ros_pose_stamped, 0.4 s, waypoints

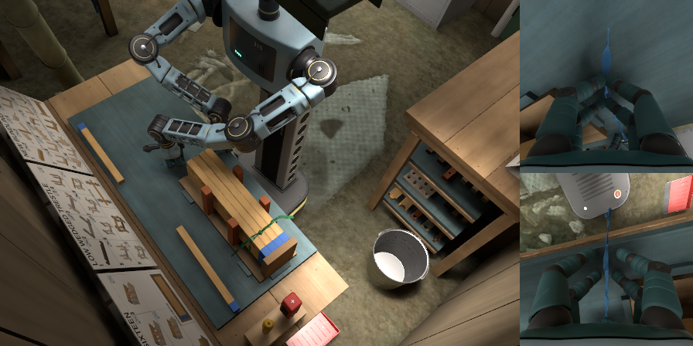R 258 -7 39, 2 0 -100, 34 94 0, 27, tips 19 -22 131, 19 21 131, -19 15 131, -19 -15 131. L 415 -69 42, -10 8 -99, -62 -78 0, 0, tips 18 4 131, 19 -7 131, -19 -7 130, -19 4 131. Base. Camera 839 675 1414, -38 -32 -87, -70 71 5
right_pose: {position: {x: 0.2578, y: -0.0070, z: 0.0391}, orientation: {x: 0.172, y: 0.985, z: 0.000, w: 0.011}}
right_gripper: {position: 0.0266}
right_thumb: {thumb_x: 0.0188, thumb_y: -0.0216, thumb_z: 0.1306}
right_index: {index_x: 0.0186, index_y: 0.0212, index_z: 0.1309}
right_middle: {middle_x: -0.0186, middle_y: 0.0152, middle_z: 0.1308}
right_ring: {ring_x: -0.0186, ring_y: -0.0149, ring_z: 0.1306}
left_pose: {position: {x: 0.4150, y: -0.0685, z: 0.0418}, orientation: {x: -0.942, y: 0.328, z: 0.063, w: 0.022}}
left_gripper: {position: 0.0000}
left_thumb: {thumb_x: 0.0185, thumb_y: 0.0040, thumb_z: 0.1310}
left_index: {index_x: 0.0186, index_y: -0.0065, index_z: 0.1311}
left_middle: {middle_x: -0.0186, middle_y: -0.0068, middle_z: 0.1302}
left_ring: {ring_x: -0.0186, ring_y: 0.0041, ring_z: 0.1305}
base: {forward: 0.0000, left: 0.0000, turn_left: 0.000}

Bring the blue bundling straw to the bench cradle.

right_pose: {position: {x: 0.2568, y: -0.0065, z: 0.0373}, orientation: {x: 0.172, y: 0.985, z: 0.003, w: -0.013}}
right_gripper: {position: 0.0274}
right_thumb: {thumb_x: 0.0188, thumb_y: -0.0215, thumb_z: 0.1306}
right_index: {index_x: 0.0186, index_y: 0.0215, index_z: 0.1310}
right_middle: {middle_x: -0.0186, middle_y: 0.0152, middle_z: 0.1309}
right_ring: {ring_x: -0.0186, ring_y: -0.0149, ring_z: 0.1308}
left_pose: {position: {x: 0.4151, y: -0.0682, z: 0.0391}, orientation: {x: -0.943, y: 0.325, z: 0.067, w: 0.023}}
left_thumb: {thumb_x: 0.0185, thumb_y: -0.0078, thumb_z: 0.1255}
left_index: {index_x: 0.0186, index_y: 0.0114, index_z: 0.1225}
left_middle: {middle_x: -0.0186, middle_y: 0.0085, middle_z: 0.1226}
left_ring: {ring_x: -0.0186, ring_y: -0.0109, ring_z: 0.1219}
base: {forward: 0.0000, left: 0.0001, turn_left: 0.000}
